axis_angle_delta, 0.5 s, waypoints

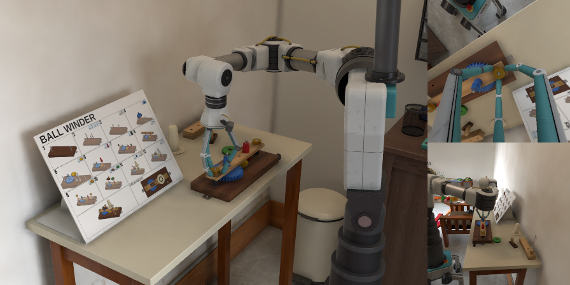R 433 -127 74, 0 0 -100, 98 21 0, 33, tips 0 -22 200, 20 12 199, -20 12 199. Base. Camera 63 1324 869, 23 -88 -43, -97 -25 1

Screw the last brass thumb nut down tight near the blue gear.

position: 0.1 0.0 0.1; rotation: 0.00 0.00 1.00 32.8; gripper: 1.2; thumb: 0.0 1.0 -0.2; index: -0.9 -0.6 -0.2; middle: 0.9 -0.6 -0.2
base: 0.0 0.0 0.0
